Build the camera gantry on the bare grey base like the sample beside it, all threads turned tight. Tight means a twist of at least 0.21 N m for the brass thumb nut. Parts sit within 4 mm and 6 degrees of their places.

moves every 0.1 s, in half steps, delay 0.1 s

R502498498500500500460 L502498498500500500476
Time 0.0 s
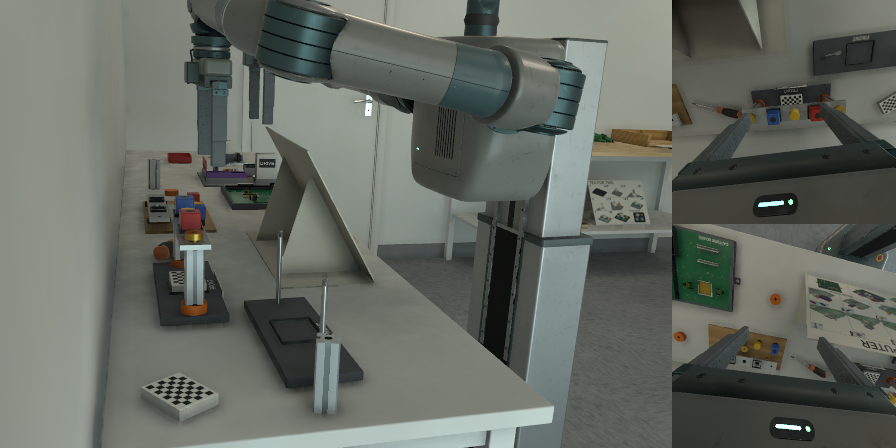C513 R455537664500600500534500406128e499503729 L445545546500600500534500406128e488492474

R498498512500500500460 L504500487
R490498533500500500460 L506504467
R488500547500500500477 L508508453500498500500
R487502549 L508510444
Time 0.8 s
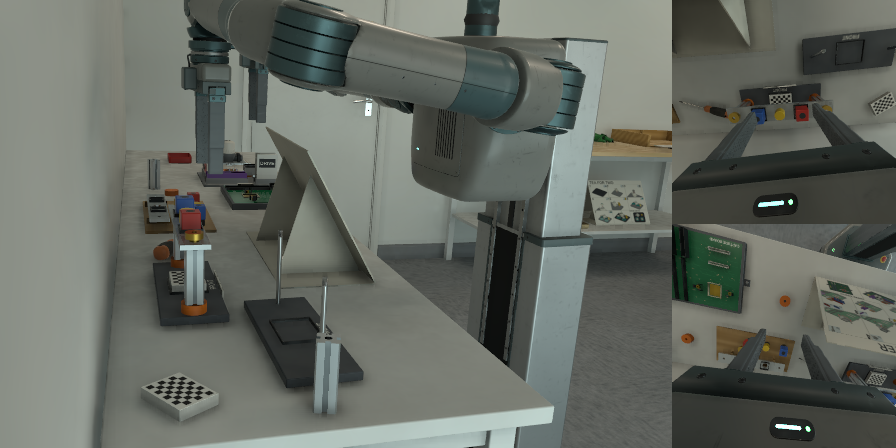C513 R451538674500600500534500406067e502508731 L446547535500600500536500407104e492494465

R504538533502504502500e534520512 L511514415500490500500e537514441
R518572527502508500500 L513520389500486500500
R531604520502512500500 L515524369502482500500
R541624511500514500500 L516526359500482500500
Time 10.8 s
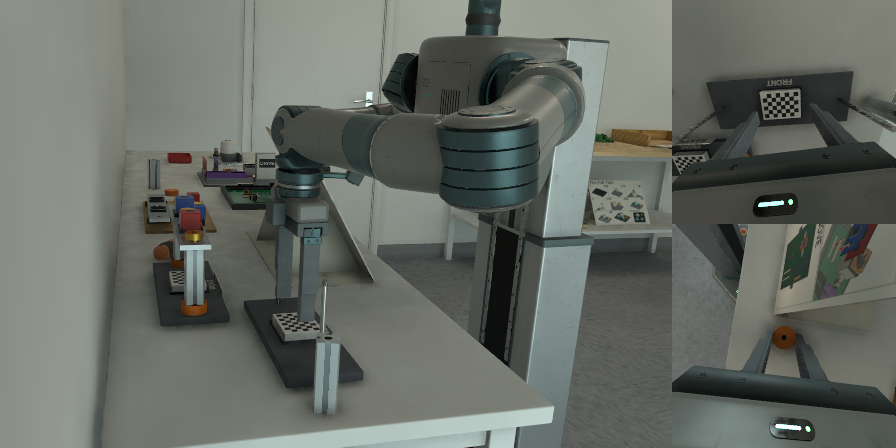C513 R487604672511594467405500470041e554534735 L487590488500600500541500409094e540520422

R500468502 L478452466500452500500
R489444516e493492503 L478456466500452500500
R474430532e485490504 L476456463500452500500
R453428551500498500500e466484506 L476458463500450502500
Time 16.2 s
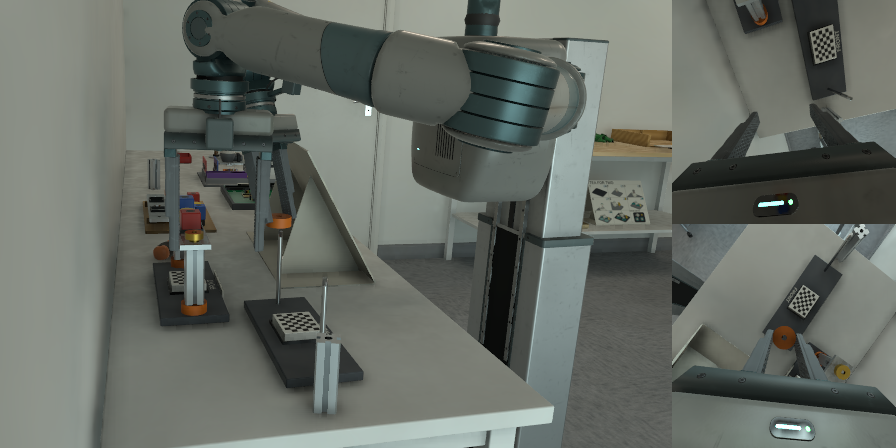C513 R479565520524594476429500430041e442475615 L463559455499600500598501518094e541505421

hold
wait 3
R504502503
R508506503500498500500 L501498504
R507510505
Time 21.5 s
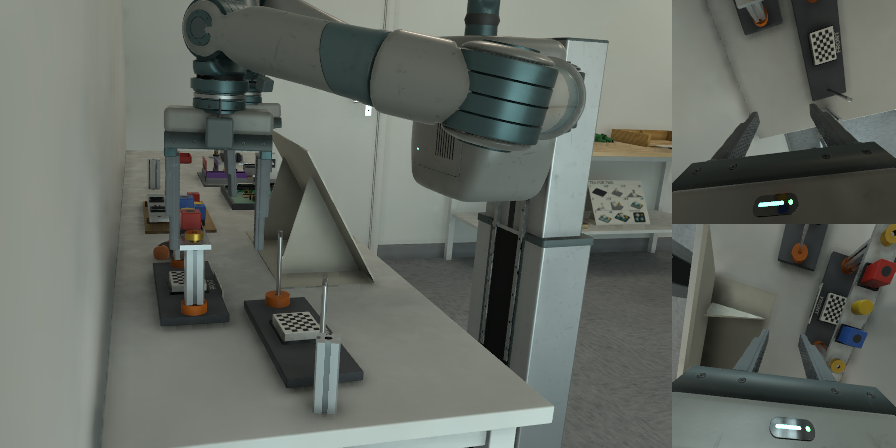C513 R460565569508599487409502458056e449463658 L463559456499600500598501518094e540505421

R452462638517530509500e541516613
R452464638517528509500e542526611
R455472630513524506500e538544606
R457482618511518504500e535550600
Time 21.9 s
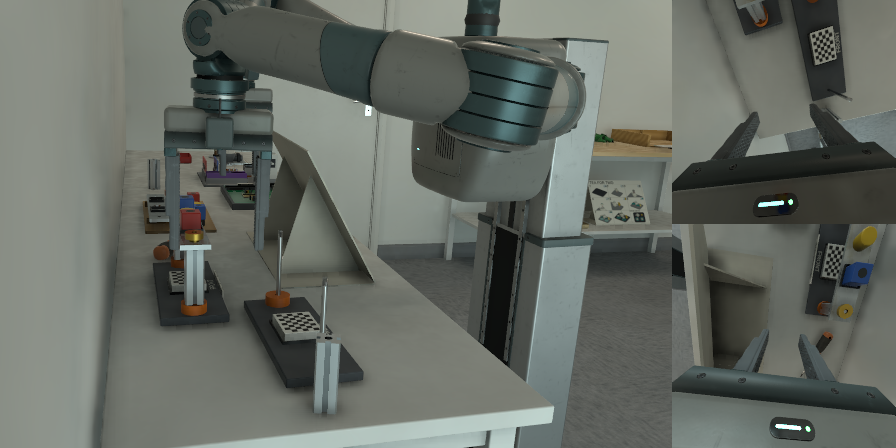C513 R451558593502600495403501475056e456464677 L463559456499600500598501518094e540505421

R468498590
R479510561
R491512531
hold
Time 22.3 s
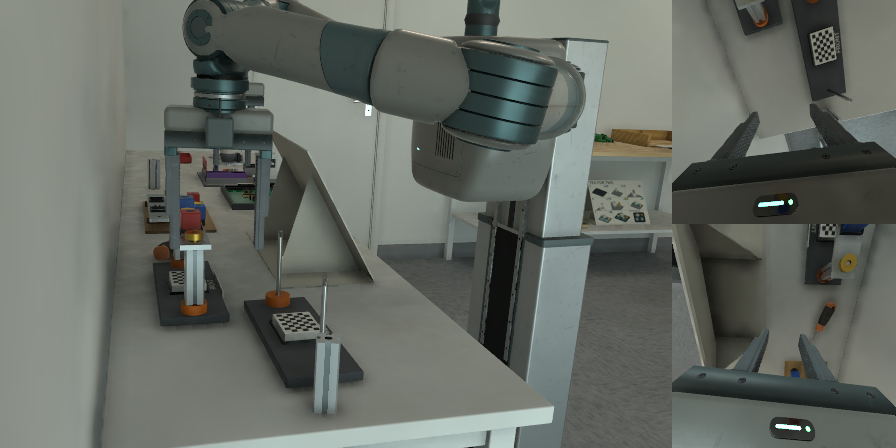C513 R446557608500600499402500483056e461471691 L463559456499600500598501518094e540505421

R499502504502500502500
hold
hold
hold
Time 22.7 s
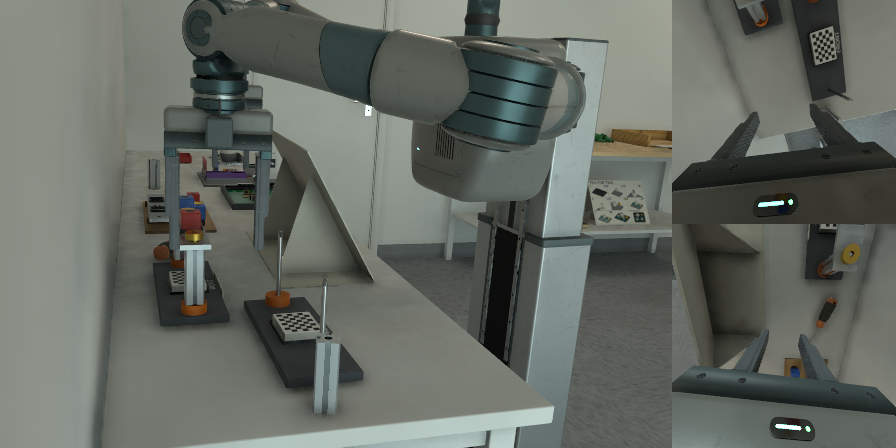C513 R445558610500600500402500483056e462472692 L463559456499600500598501518094e540505421

hold
hold
hold
R502498498 L502498500
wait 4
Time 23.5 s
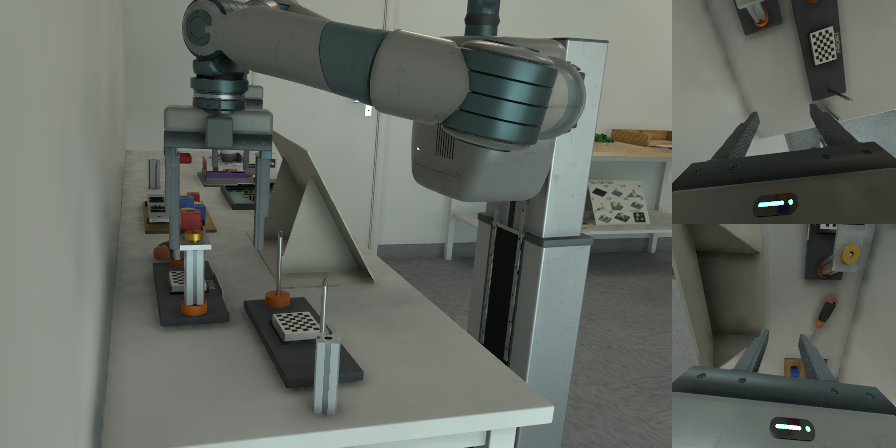C513 R445558610499600500402499483056e462472691 L463559456499600500598501518094e540505421

B499499503
B496496512
B492492526
B488488539
B485485550
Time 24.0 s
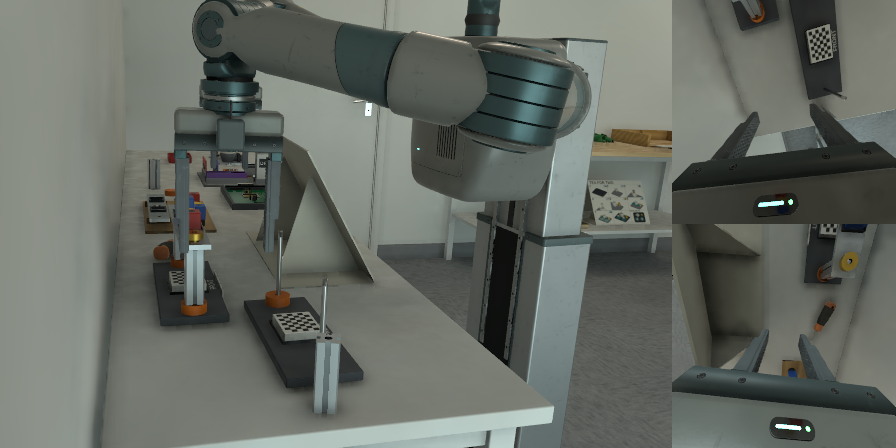C513 R444558606500600500402500479056e458472689 L469559454500600500598500521094e547505421

B483481559
B481479567
B479477572
B479477575
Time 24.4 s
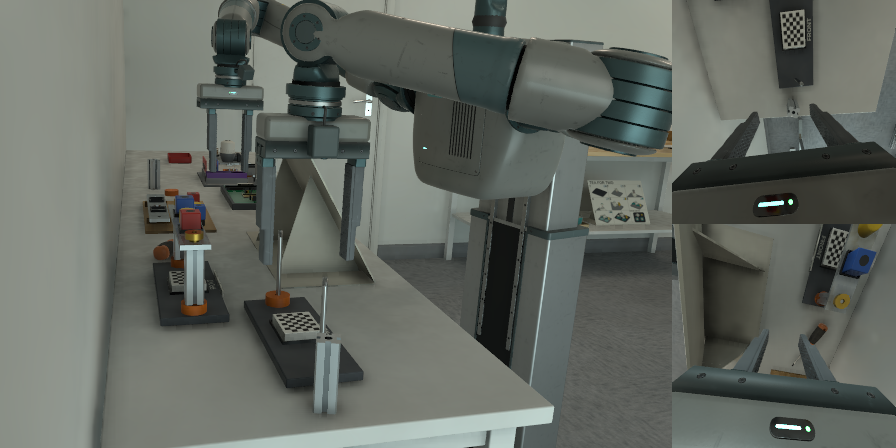C513 R446558592499600500407499462056e445472676 L497559446499600500592501538094e580505428

B479477575
B480478572
B481479566
B483482558
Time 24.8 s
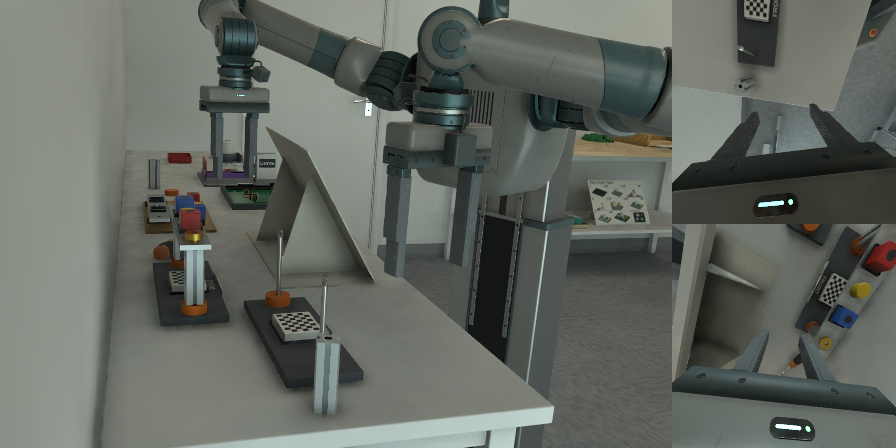C513 R452558575500600500418499443056e432472656 L534559444499600500582501558094e618505445

B486485548
B489489537
L500500500500500498500 B493493524
B497497510
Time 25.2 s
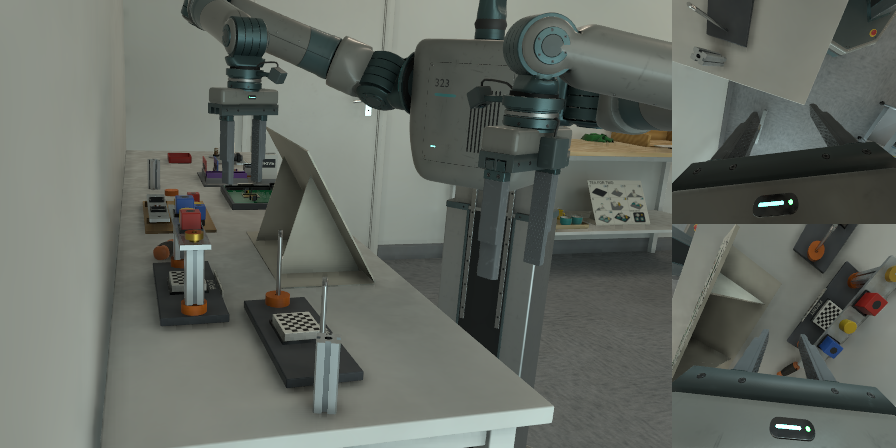C513 R458558565500600500428499431056e426472642 L558559448499600500572501569094e642505461

hold
hold
hold
hold
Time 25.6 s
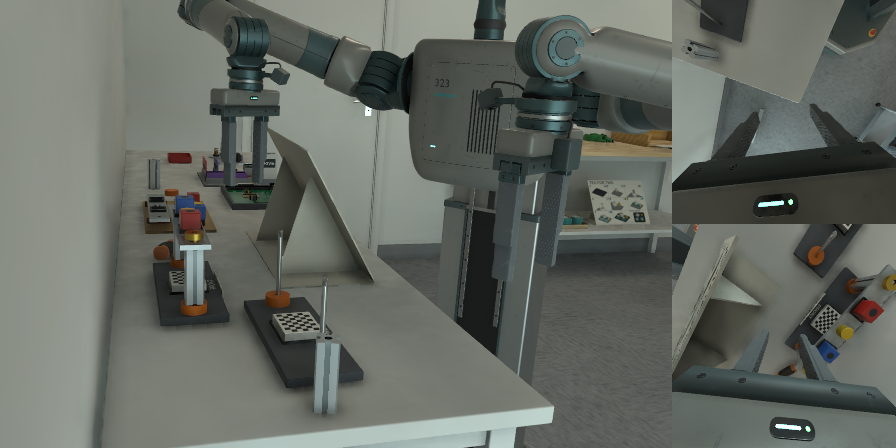C513 R458558563500600500429500430056e425472640 L561559448500600500571500571094e644505463

R494504521500500500510
R484510544
R471520576500502500500e487564585
R458528604e491584620
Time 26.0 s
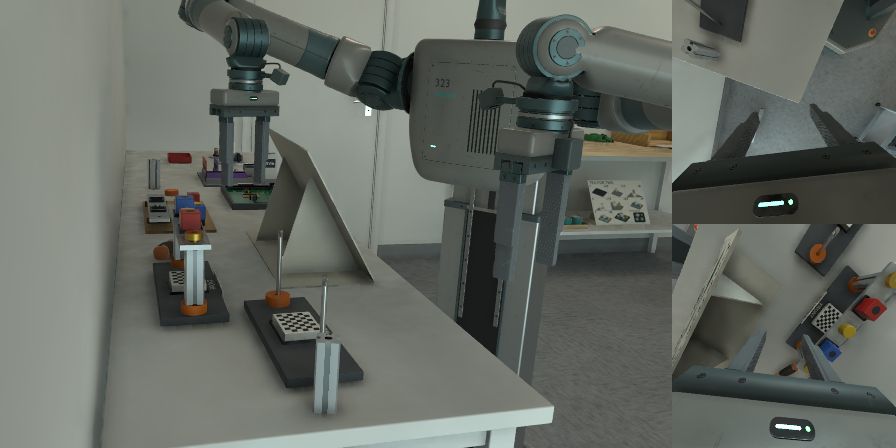C513 R457559566500600500429500430066e425473643 L561559448500600500571500571094e644505463

R450534623500504500500e502592642
R447536631500506500500
R448536633500508500500
R448538633502510500500
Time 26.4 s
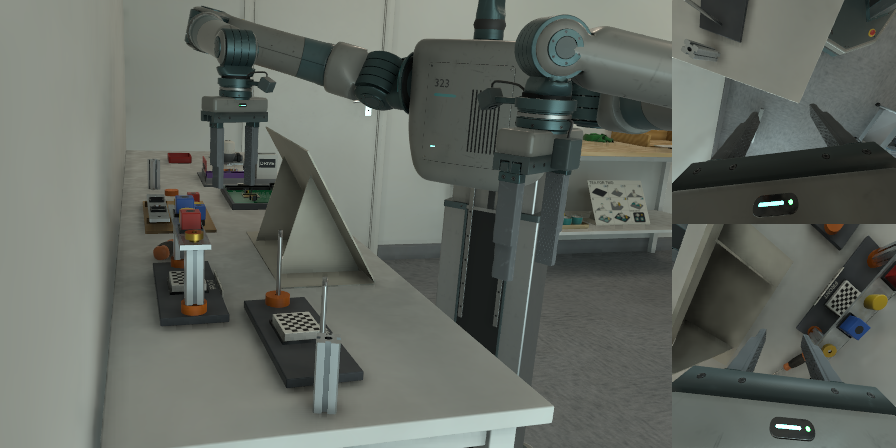C513 R451563580500600499428499431066e425487664 L561559448500600500571500571094e644505463

R448538633502510500500
R446538633502512500500
R446536635502512500500
R446536635502512502500
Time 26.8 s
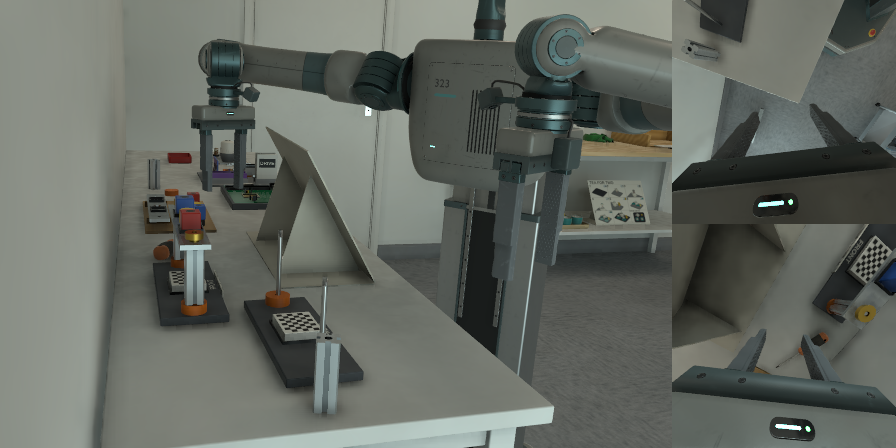C513 R441570603500600499424500435066e432504689 L561559448500600500571500571094e644505463

R448534635502512502500
R448532635502512502500e594578600
R448530637502512500500e596558592
R445528639502512500500e593532583
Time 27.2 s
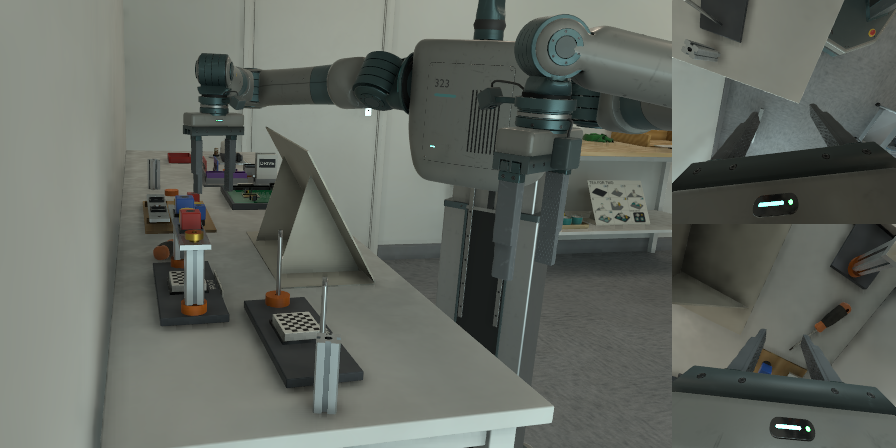C513 R433575624500600498420499440066e447521708 L561559448500600500571500571094e644505463

R445524639504512501500e588514576
R445520639504512503500e583492569
R443516638502512502500
R443512640502510502500
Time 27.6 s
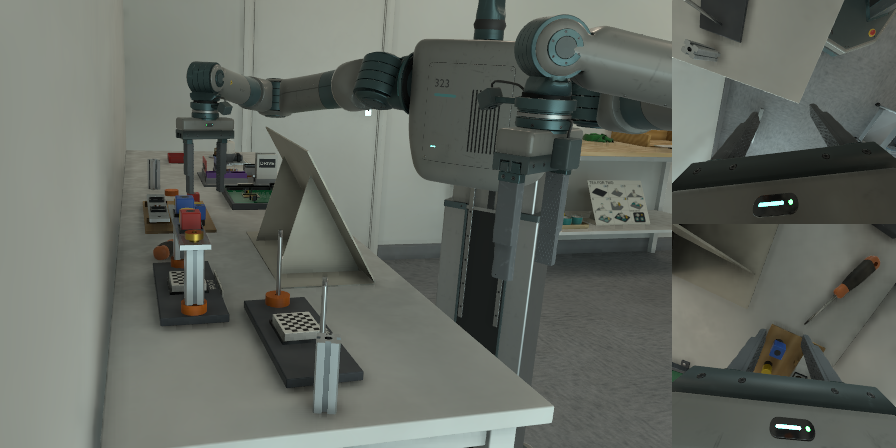C513 R424580645501600499416500445066e462526721 L561559448500600500571500571094e644505463

R443510640502510502500e564506540
R445508639502512502500e554508530
R445508639502512500500e548506527
R445508639502512500500e539502521 L502500500
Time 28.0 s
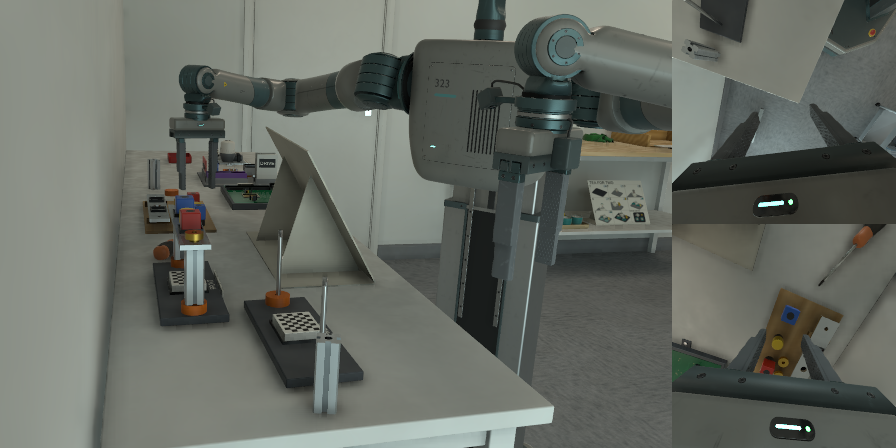C513 R415582667500600499413500450066e473526729 L561559448500600500571500571094e643505463

R445508639502512502500e530502515
R445508639502512502500e524500512
R445508639502512502500e513500506
R445506639502512502500e504496503
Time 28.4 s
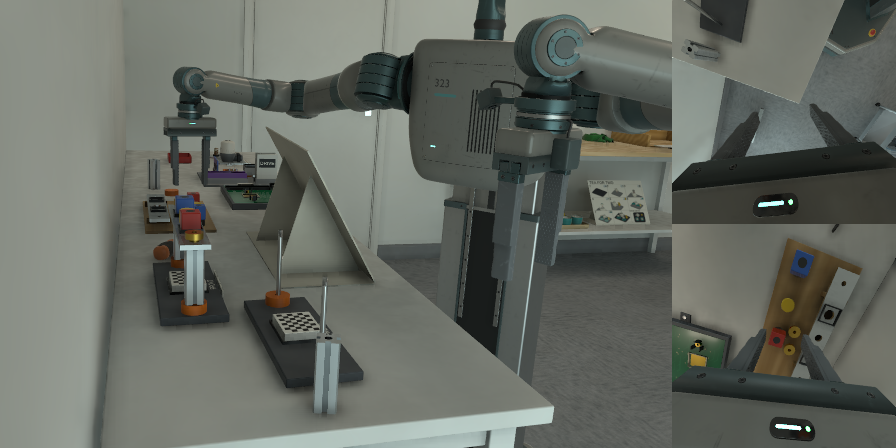C513 R406584689500600499410500456066e479526732 L561559448500600500571500571094e643505463

R446506637502510500500e494496497
R446506637502510500500
R446506637502510502500
R446506637502512502500e468486486
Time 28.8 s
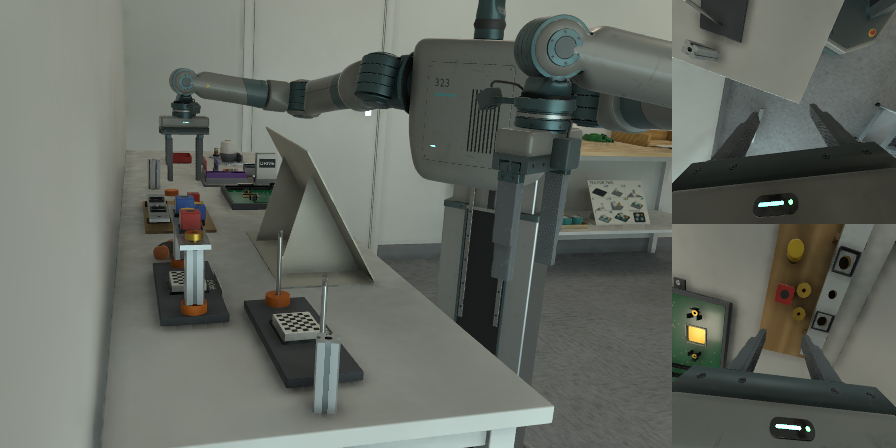C513 R397585710501600499408500462066e479526732 L561559448500600500571500571094e643505463

R446508637502510502500e455484480
R446508637504510503500e446486472
R447512631e433484464
R448514623504506503500
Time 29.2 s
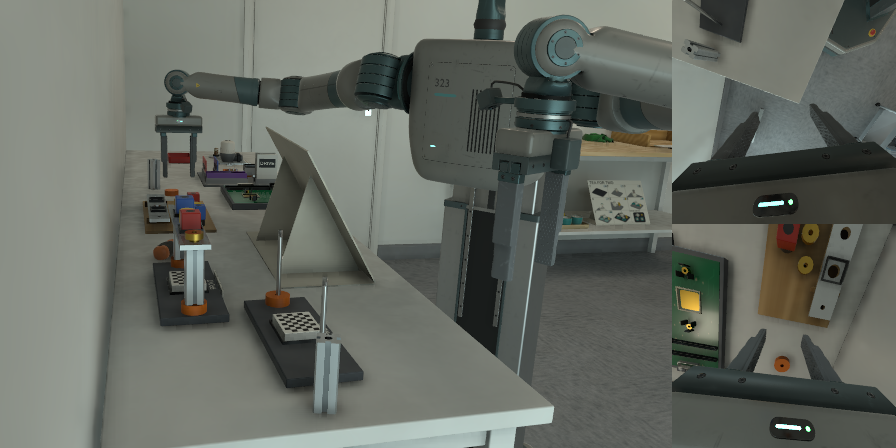C513 R389587732501600499406500467066e473524730 L561559448500600500571500571094e643505463

R458524604
R465532583
R476538557
R484540532
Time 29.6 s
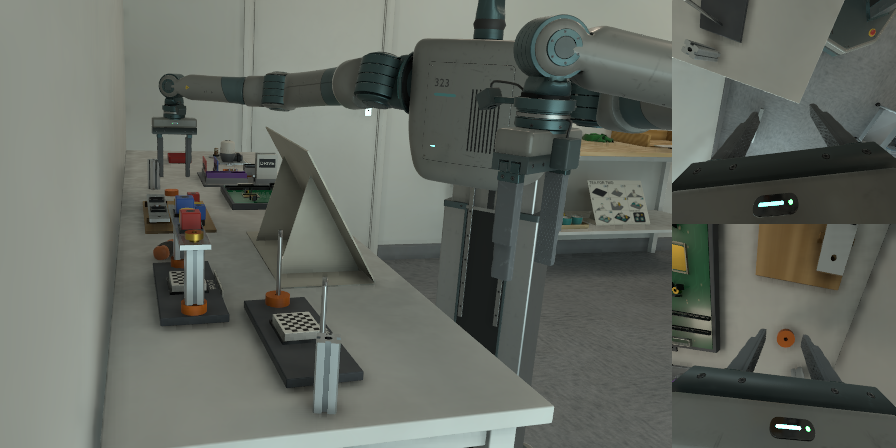C513 R382591750501600499405500469066e462521722 L561559448500600500571500571094e643505463

R491530515
R497518506
hold
hold
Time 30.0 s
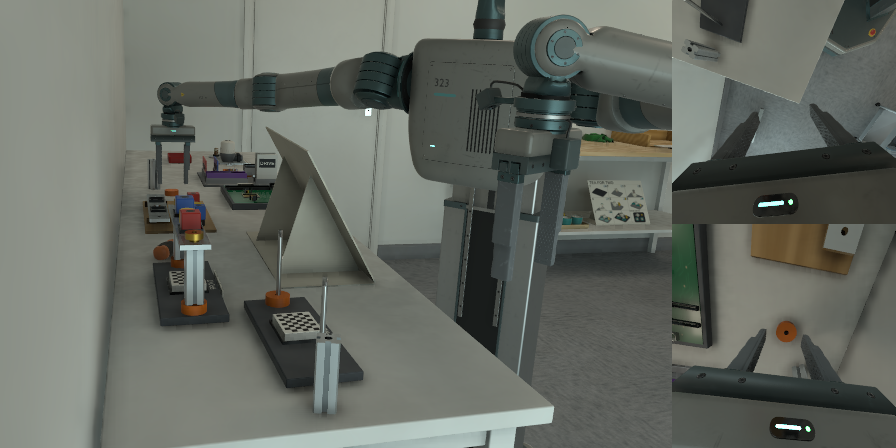C513 R380597754500600500405500470066e457522718 L561559448500600500571500571094e643505463

hold
hold
hold
R502496498
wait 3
R503514494
